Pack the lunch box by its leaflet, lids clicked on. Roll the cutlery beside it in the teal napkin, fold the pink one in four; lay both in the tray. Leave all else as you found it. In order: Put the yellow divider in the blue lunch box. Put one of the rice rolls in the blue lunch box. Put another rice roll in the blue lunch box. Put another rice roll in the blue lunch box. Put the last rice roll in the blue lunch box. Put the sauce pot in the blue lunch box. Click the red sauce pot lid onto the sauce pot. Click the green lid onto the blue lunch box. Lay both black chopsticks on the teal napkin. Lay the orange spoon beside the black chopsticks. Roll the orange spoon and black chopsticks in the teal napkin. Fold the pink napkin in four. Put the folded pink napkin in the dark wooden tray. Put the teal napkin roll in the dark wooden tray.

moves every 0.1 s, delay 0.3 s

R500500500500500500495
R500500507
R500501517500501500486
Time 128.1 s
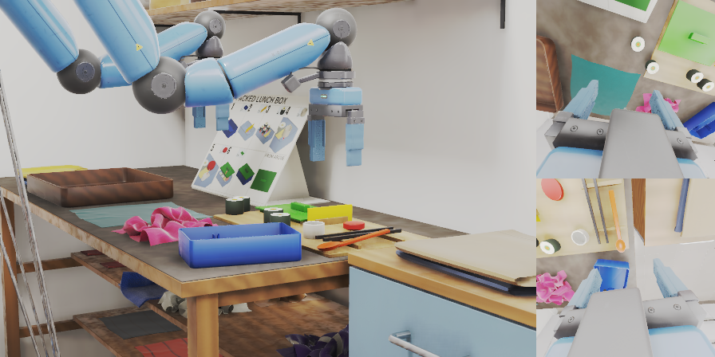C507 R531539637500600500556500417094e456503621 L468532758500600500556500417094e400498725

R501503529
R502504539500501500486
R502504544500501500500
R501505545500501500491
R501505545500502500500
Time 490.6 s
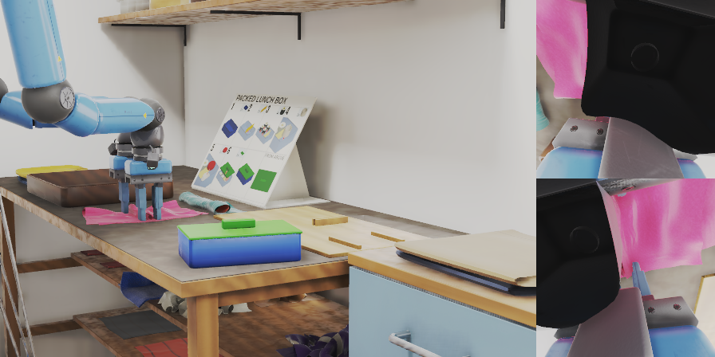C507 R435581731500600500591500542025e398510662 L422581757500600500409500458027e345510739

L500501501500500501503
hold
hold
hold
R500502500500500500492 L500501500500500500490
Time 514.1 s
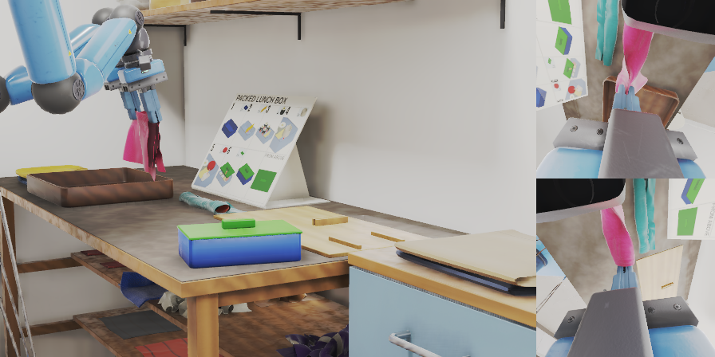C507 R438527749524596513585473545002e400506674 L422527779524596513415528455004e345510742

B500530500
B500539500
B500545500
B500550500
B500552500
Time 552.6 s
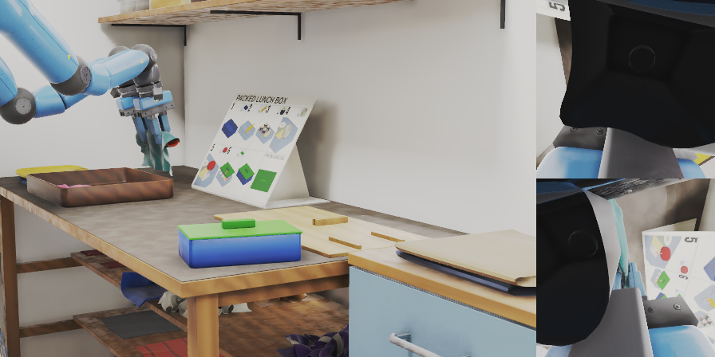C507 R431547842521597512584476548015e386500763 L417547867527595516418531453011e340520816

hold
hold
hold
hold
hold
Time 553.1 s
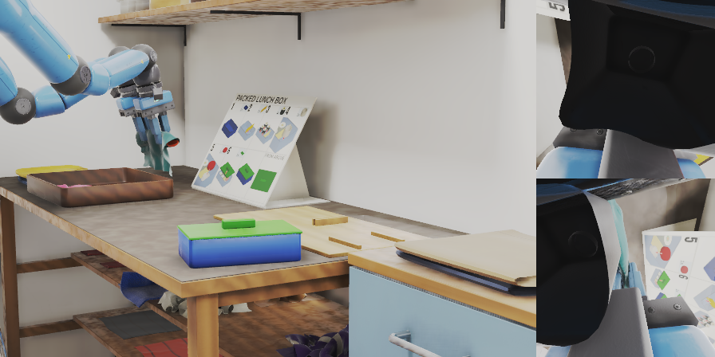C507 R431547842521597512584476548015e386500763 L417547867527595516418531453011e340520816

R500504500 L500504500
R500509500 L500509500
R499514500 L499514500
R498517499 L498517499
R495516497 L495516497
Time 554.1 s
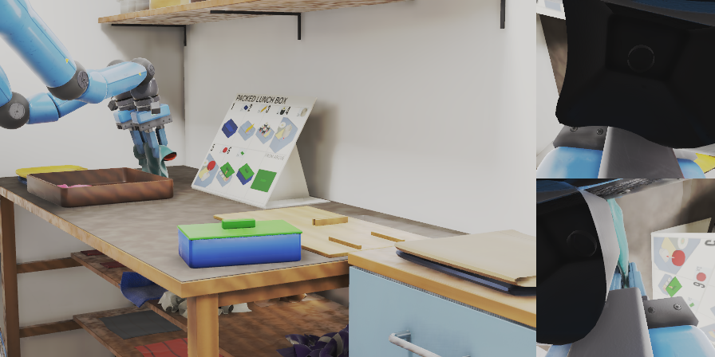C507 R428557840520597512584476548015e384504760 L413557865526595516417530453011e335524813

R489507494499500501500 L489507494499501501500
R490507495499500501500 L490507495
R490507495499500502500 L490508495499500502500
R491508495 L491508495
R492509495499500501500 L492509495500500502500
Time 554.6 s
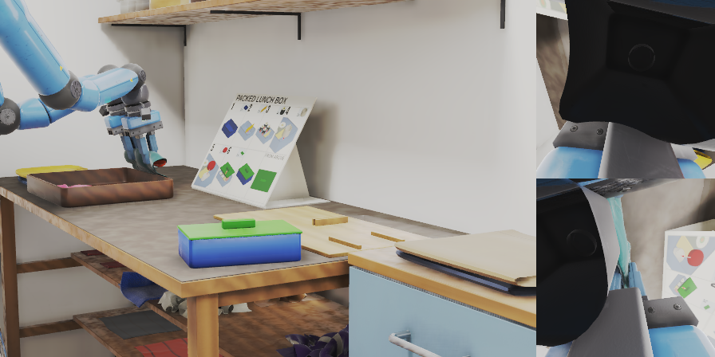C507 R422561837519598511585478549015e381509757 L407561862525596514417529453011e330527810

R493510496499500501500 L493510496
R495510498 L496510497499500501500
R497510498500500501500 L497510498
R499510499 L498510499
R499510499 L499510500
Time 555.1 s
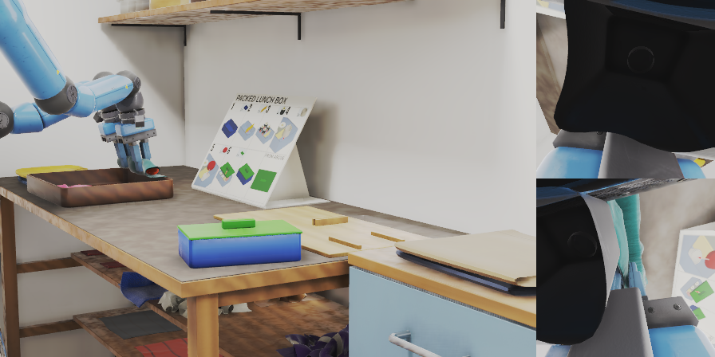C507 R418566835517598509585481549015e379511755 L403565860522597513416526452010e327529808

R499510499 L499510500500500501500
R499510499499500501500 L499510499
R500507500 L500507499
R500505500 L500505500
R500502500 L500502500
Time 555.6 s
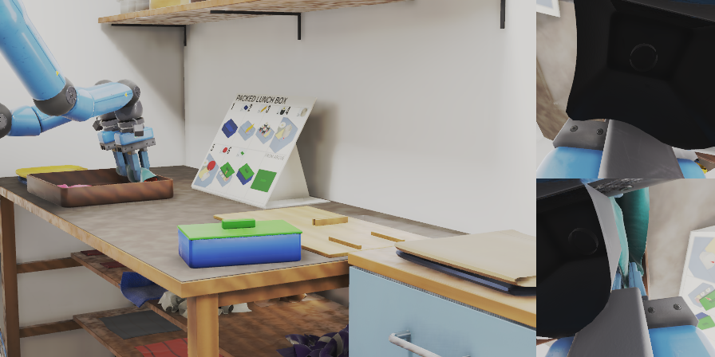C507 R417572834516598509585482549015e379512755 L403571860521597512416525452010e326529807

hold
hold
hold
hold
hold
L500499500
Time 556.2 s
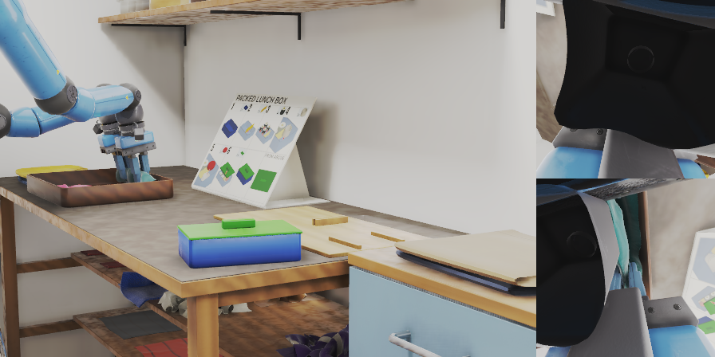C507 R417573835515599508586483549015e379511755 L403573860521597512416525452010e326529807

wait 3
R500501500 L500501500
R500503500 L499503500499501501500
R499505499500500501500 L499505500
R499506499499500502500 L499506500499500501500
R499507499 L499507499499500502500
R499506500499500501500 L499506499
R499505499 L499505499
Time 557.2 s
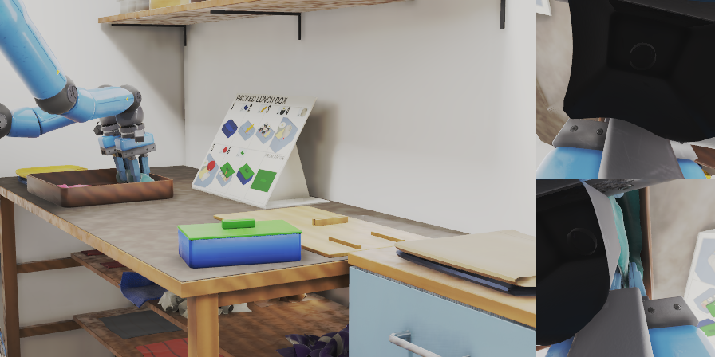C507 R417575834514599508586484549015e379511755 L402575860520597511415523452010e326529807

R500504499 L499504500500500501500
hold
hold
R500502499500500501510 L500499500500500500513
R499501499500500501519 L499498499500500500523
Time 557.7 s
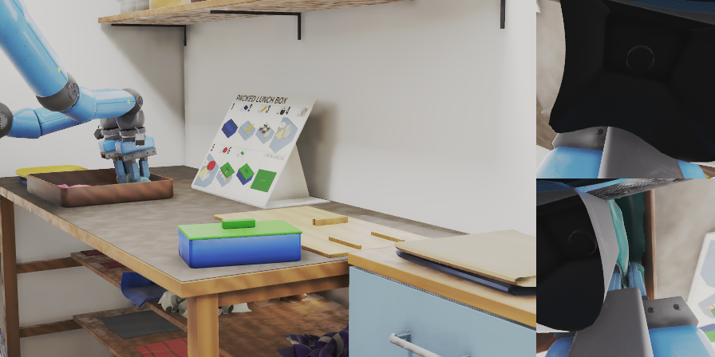C507 R417577835513599507586485549015e380509757 L402577860518598511415521452011e327529807

R499501498
R498501498 L499499499
L499499499
hold
hold
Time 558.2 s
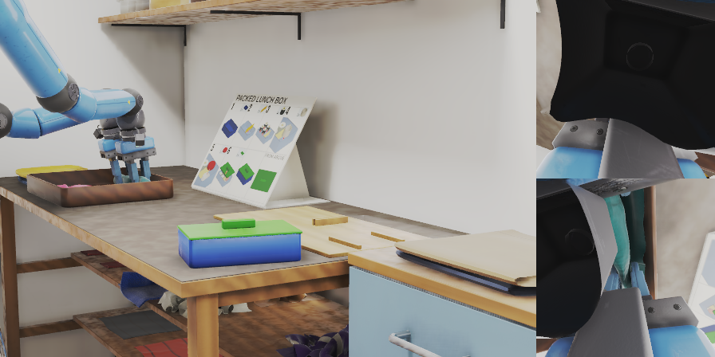C507 R416578834512599507586486549034e380510756 L402577859518598511415521451034e326529807

hold
hold
hold
R499497499 L499497500
R499494499 L499495500
R499492499 L499492499
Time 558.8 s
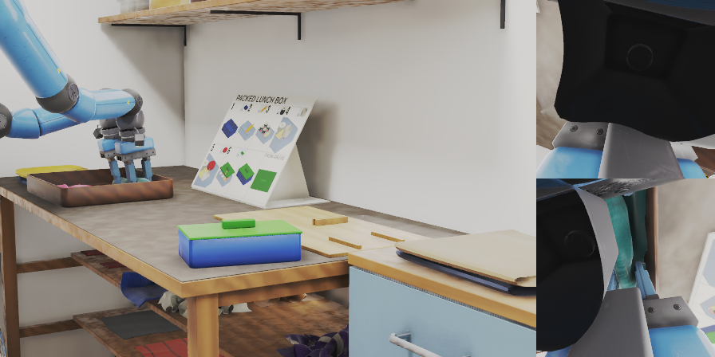C507 R416577834512599507586486549034e380510756 L402577859518598511415521452034e326529807

R499491500 L499490499
R498490499 L499490499
R498490499 L499490500500500500503
R498490499 L498490499
R498490499499500500504 L497490499500500500505
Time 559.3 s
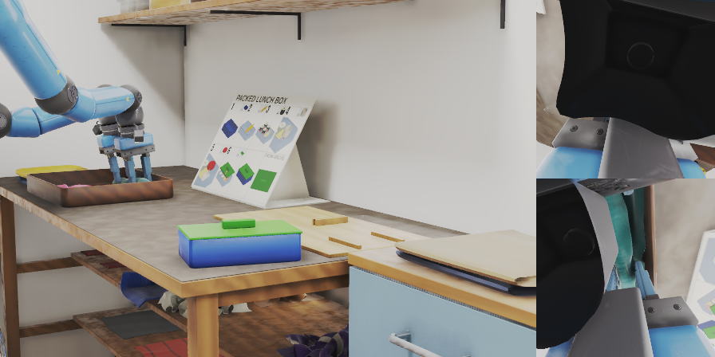C507 R415574834512599507586486549034e379511755 L401573859518598511415521452034e326529807

R497489498 L497489498
R496487498501500499510 L496487498500500500506
R494485497 L494485497500500499500
R492483496501500498514 L492483496501500498507
R491482496 L492482495501500498500
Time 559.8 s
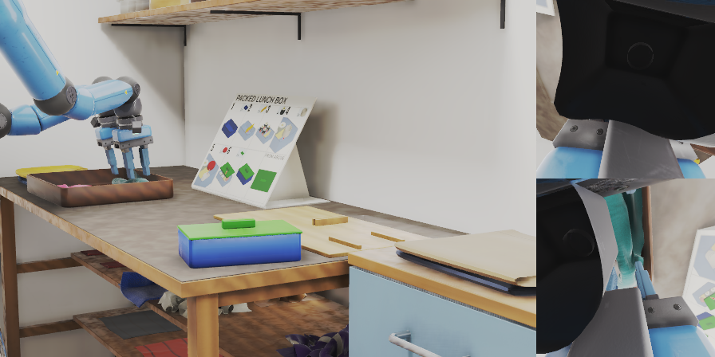C507 R414569833512599507586486549034e379511755 L400568858518598511415521452039e326529807

R491483495500500498526 L491482495501500498526
R492480495501500497500 L491481495501500498500
R491479495502500497524 L491480495501500497524
R493483496502500497500 L493483496502500497500
R496489497 L495488497501500498500
